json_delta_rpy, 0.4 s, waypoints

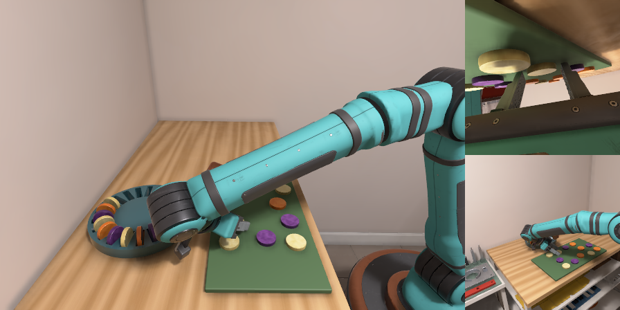R 724 21 28, -48 -62 -63, 79 -61 0, 58. Base. Camera 757 515 455, -5 -89 -45, -100 5 1

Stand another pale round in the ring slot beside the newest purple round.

{"arm": {"position": {"x": -0.4, "y": -0.9, "z": -2.1}, "rotation": {"roll": -0.1, "pitch": 0.0, "yaw": 0.0}, "grip": 0.36}}
